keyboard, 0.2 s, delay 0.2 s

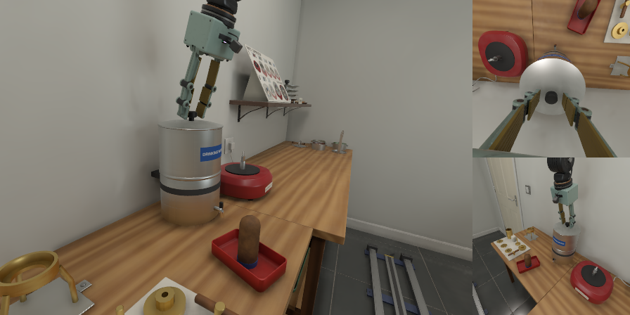R -128 35 678, -29 94 19, -54 0 -84, 62. Camera 372, 1 25 97, 100 -6 0

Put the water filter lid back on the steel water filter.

> d25 r25 s16
